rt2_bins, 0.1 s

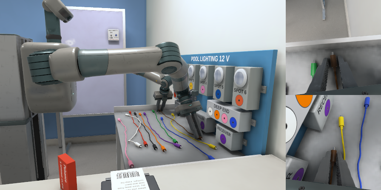R 718 -151 18, 19 -48 -86, -98 -17 -12, 15. L 680 383 16, -3 50 -86, 100 5 0, 26. Base. Camera 259 -982 388, 21 96 -18, 98 -21 0

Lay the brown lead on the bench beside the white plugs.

0 128 128 128 128 128 128 255 128 128 128 128 128 128 255 128 128 128
